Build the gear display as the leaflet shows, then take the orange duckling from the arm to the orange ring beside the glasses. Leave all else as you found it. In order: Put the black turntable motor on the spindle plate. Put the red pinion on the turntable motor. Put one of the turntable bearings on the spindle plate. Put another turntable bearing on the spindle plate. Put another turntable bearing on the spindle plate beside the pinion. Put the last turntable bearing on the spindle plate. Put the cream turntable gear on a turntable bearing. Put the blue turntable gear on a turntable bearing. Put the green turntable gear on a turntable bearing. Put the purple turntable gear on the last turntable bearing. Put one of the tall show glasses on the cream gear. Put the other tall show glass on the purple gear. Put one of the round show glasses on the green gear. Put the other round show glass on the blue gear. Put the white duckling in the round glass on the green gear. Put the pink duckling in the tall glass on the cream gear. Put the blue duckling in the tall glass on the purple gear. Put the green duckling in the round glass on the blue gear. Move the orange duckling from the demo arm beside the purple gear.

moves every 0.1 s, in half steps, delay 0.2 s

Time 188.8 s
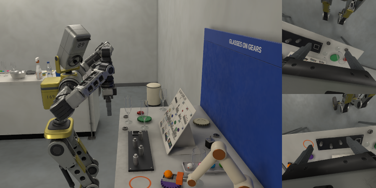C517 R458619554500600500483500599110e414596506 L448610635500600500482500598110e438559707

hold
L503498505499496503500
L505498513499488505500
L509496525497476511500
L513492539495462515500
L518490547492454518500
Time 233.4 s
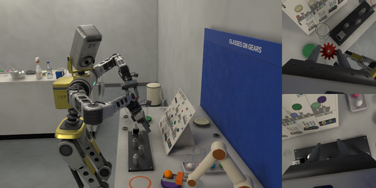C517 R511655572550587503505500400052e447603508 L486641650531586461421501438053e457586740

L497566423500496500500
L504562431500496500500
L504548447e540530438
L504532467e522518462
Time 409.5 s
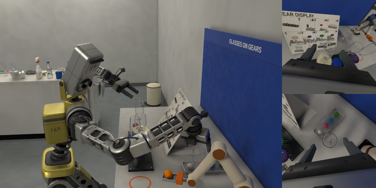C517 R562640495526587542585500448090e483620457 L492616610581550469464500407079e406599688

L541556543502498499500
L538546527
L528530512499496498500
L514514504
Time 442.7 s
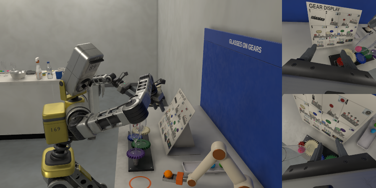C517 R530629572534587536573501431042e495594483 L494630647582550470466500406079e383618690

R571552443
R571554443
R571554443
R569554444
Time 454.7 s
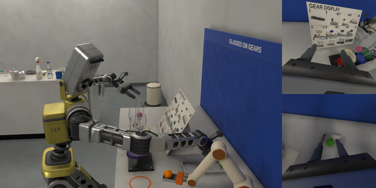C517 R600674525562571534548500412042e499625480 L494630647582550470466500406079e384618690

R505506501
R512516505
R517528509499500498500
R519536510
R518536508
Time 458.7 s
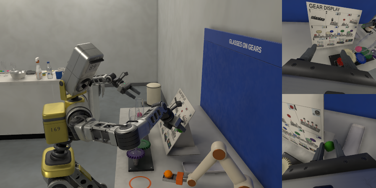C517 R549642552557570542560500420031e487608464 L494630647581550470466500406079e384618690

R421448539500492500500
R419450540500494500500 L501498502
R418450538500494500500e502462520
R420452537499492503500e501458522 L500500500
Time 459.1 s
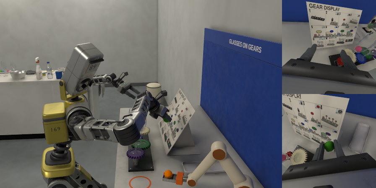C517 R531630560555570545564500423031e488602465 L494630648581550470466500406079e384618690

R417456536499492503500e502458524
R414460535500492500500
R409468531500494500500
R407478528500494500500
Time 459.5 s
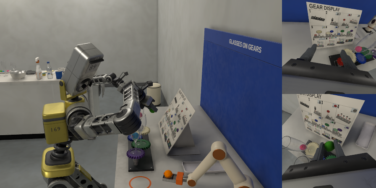C517 R513620568552570548568500426031e488593471 L494630648582550470466500406079e384617690

R409486522500492500500
R414492519e493460527
R434496513500496500500e491466524
R457498509500496500500e495478515
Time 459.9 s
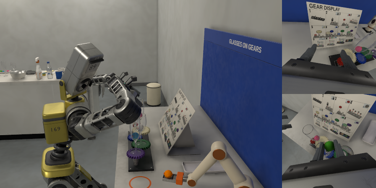C517 R493617573550570550571500429031e487584477 L494630648581550470466500406079e384618690

R481500504
hold
R500500500
R500500500
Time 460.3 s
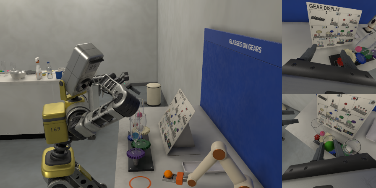C517 R487617574550570551572500431031e486581479 L494630648581550470466500406079e384618690

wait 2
R504502502
R507504508
R513506515
R518508520499500503500
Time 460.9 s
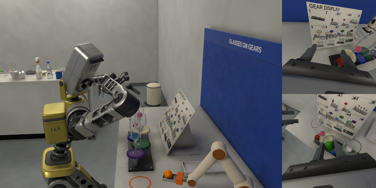C517 R487617575550570551572500431031e487581480 L494630648581550470466500406079e384618690

R517512518
R516516516
R510518510
R503518505
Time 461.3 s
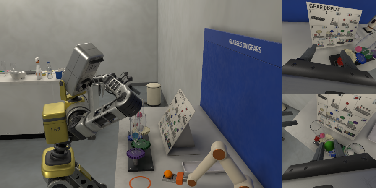C517 R491620579549571551572500431031e489583483 L494630648582550470466500406079e384618690

R501516502
R500510500
R500504500
hold
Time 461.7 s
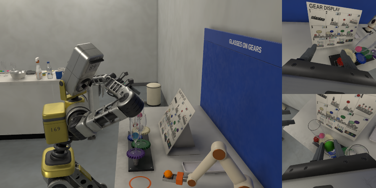C517 R492623580549571551572500431031e491584484 L494630648581550470466500406079e384618690

R500500500
hold
R500500500500500500514
hold
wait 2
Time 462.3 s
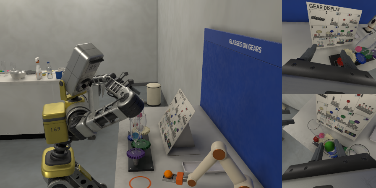C517 R492623580549571551572500431045e491584484 L494630648581550470466500406079e384618690

hold
hold
R496490498
R495480491
R496470477500502500500
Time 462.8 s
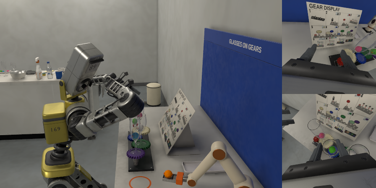C517 R492622579549571551572500431045e490584484 L494630648581550470466500406079e384618690

R500466461500506500500
R511472438498512501500e471504445
R522482418495516503500
R531488406496520505500
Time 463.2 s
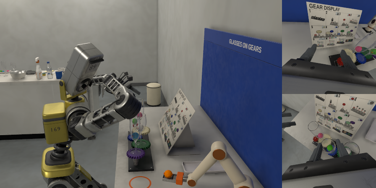C517 R492616571551571548569500427045e486584476 L494630648582550470466500406079e384618690

R536492401497522506500
R536494399494522506500
R536496399494524506500
R536500399496524505500
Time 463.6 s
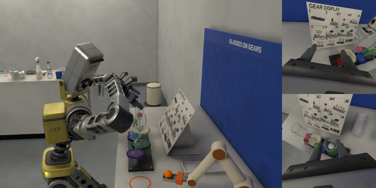C517 R499614549554575538557500418045e478593460 L494630648581550470466500406079e384618690

R536504399497522506500
R535512399497522506500
R531522401495524507500
R529530402495524507500
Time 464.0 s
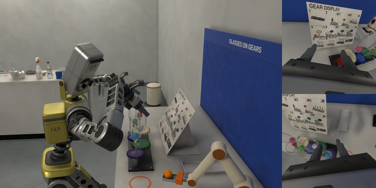C517 R507615527556578527542501409045e469605449 L494630648581550470466500406079e384618690

R528536403497522506500
R526540404499520505500
R526540404497522506500
R527542406497522506500
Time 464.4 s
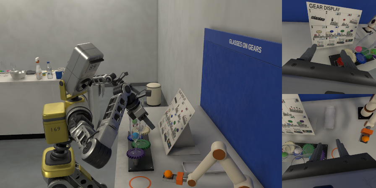C517 R513623506556582516526501404045e458617442 L494630648581550470466500406079e384618690

R525544407499520505500e456544488 Le498500501
R525544407499520505500e461540492
R526542409499520505500e467532496
R526542413499520505500
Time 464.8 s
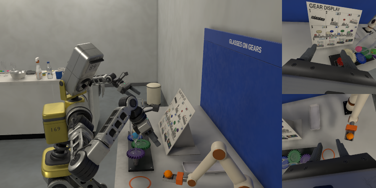C517 R519632485553584506511501401045e448626439 L494630648582550470466500406079e384617690

R525540419500520504500
R518530439499514503500
R512518461498508501500
R506508483498504501500
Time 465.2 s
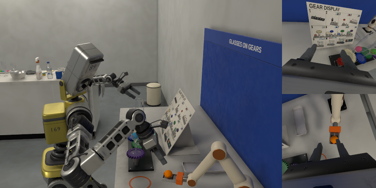C517 R524641468550586499498501400045e442630438 L494630648581550470466500406079e384617690

hold
R500500500
hold
hold
R503508501
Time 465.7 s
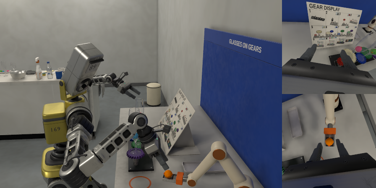C517 R525642465550587498496500400045e442630438 L494630648581550470466500406079e384617690

R507518500500502500500
R510530501
R513538502
R513536502
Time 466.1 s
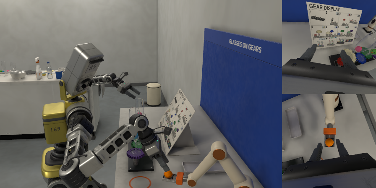C517 R526646466550587497495500400045e441630438 L494630648581550470466500406079e384617690

R510530501
R504520500
R502512499
R502504499502500499500
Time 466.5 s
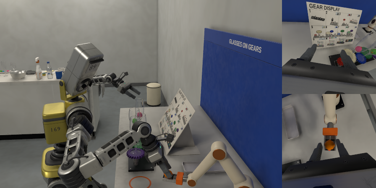C517 R528652466550587497495500400045e440630438 L494630648581550470466500406079e384617690

hold
hold
R498500501500500500497
hold
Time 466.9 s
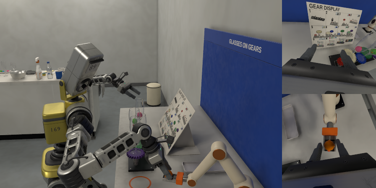C517 R528653466550587498495500400045e440630438 L494630648582550470466500406079e384617690

R500500500500500500497
hold
R500500500500500500497
hold
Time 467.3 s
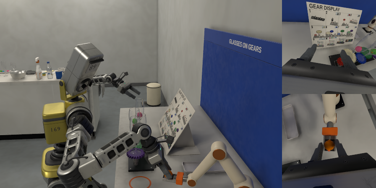C517 R528653466550586498495500400039e440630438 L494630648581550470466500406079e384617690

R500500500500500500497
hold
R500500500500500500497
hold
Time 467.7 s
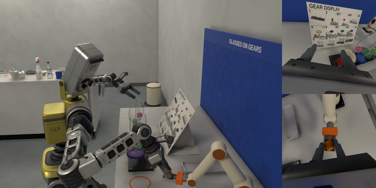C517 R528653466550586498495500400033e440630438 L494630648581550470466500406079e384617690

R500500500500500500497
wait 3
R498490501
R495478503500498500500e508504502
R486470512498492501500
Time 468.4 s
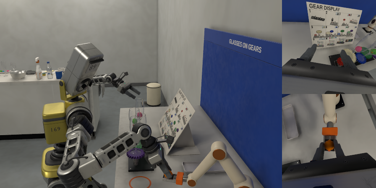C517 R528652466550587498495500400031e440630438 L494630648581550470466500406079e384617690

R473470522498484501500
R459482533500474500500
R450498542500468500500
R451516547500464500500
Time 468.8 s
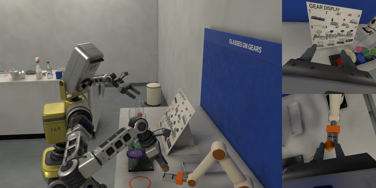C517 R522646470550587503507500400031e439632438 L494630648581550470466500406079e384617690

R452532546500462500500e464530505
R458544543500462500500e462532506
R462550542501462502500e462526506
R462556542501462502500e460520507
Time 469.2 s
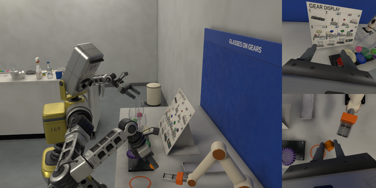C517 R512653480548586517534499406031e431638439 L494630648581550470466500406079e384618690

R463560540500464500500e461520508
R465560539500464500500e463516507
R465560539500462500500e468512509
R464558537501464502500e474508508
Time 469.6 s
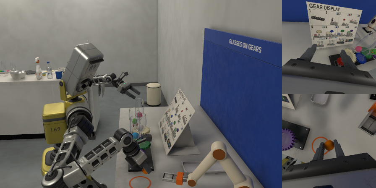C517 R504665489541587529559499419031e422642440 L494630648581550470466500406079e384618690

R466552533501468502500e478508506
R475540526500476500500
R484526516500484500500
R492512507500492500500
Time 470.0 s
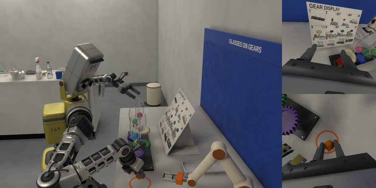C517 R497677497532587538577500436031e418643442 L494630648581550470466500406079e384617690

R498504501
hold
R500500500
hold
hold
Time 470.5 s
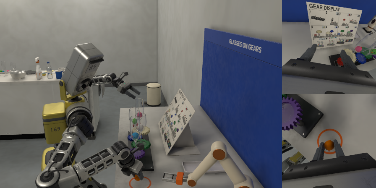C517 R496678498531587539579500439031e417643442 L494630648581550470466500406079e384617690

R501502502
R502504503
R505506504
R505508504
R505508504
R503508505
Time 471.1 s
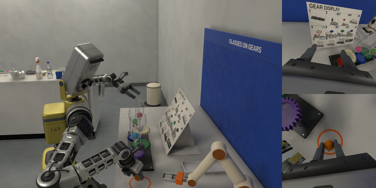C517 R497679498531587539579500439031e418642441 L494630648582550470466500406079e384617690

R504508507501500502500
R504506507
R505506504
R505508504
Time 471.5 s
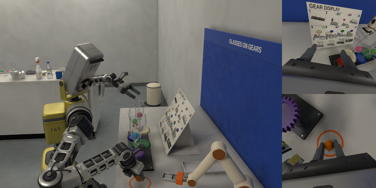C517 R498681500530587540579500439031e420642441 L494630648582550470466500406079e384617690

R503508505
R502508503
R501508502e501506502
R500510500
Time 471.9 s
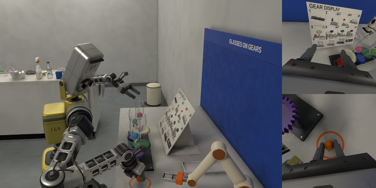C517 R498683501530587540579501439031e421641440 L494630648581550470466500406079e384617690

R500510500
R500510500
R500508500
hold
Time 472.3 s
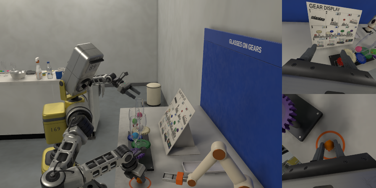C517 R499685501530587540579501439031e421642440 L494630648581550470466500406079e384617690

hold
R500500500500500500500
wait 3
R500500500500500500514
hold
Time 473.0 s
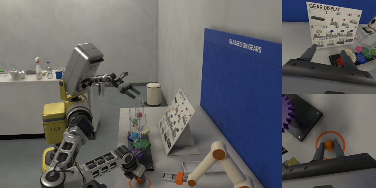C517 R499685501531586540579500439031e421642441 L494630648581550470466500406079e384617690

hold
hold
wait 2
R498492497
R496480493498500501500
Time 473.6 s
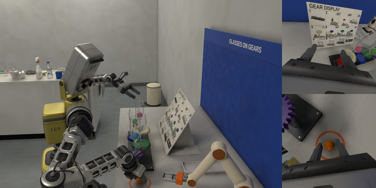C517 R499685501531586540579500439045e421642441 L494630648582550470466500406079e384617690

R491458489
R488436484500498500500e493502504
R484418479e493506504
R481406479500498500500e504506502
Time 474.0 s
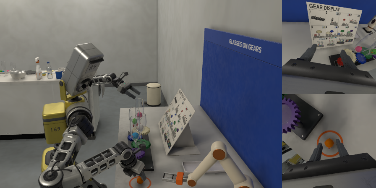C517 R497676498530587539579500439045e419642441 L494630648582550470466500406079e384617690

R476402482e512504500
R467402487e517498497
R459408493e520496495
R457420502500502500540e520494495
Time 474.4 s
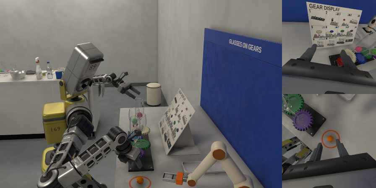C517 R491655494530587540580500440045e420643441 L494630648581550470466500406079e384617690

R465440504500502500540
R474462503501500502540
R488482502501500502525
hold
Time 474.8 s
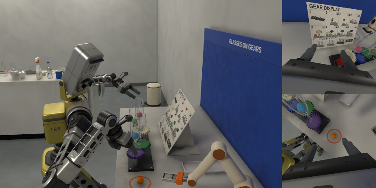C517 R484641494531587539579500439102e424641440 L494630648582550470466500406079e384617690

hold
hold
hold
hold
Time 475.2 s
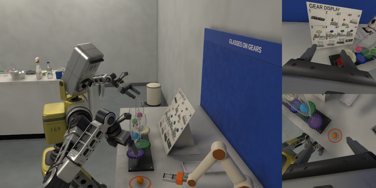C517 R483641495530587539579500439110e424641440 L494630648581550470466500406079e384617690

hold
hold
hold
hold
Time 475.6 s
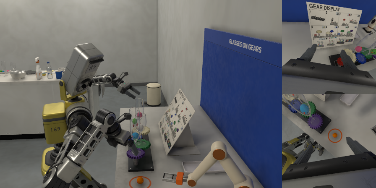C517 R483641495530587539579500439110e424641440 L494630648581550470466500406079e384617690

hold
hold
hold
hold
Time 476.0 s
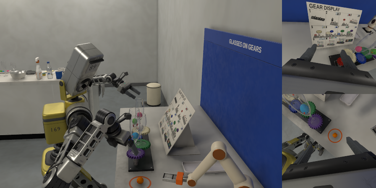C517 R483641495530587539579500439110e424641440 L494630648581550470466500406079e384617690

done
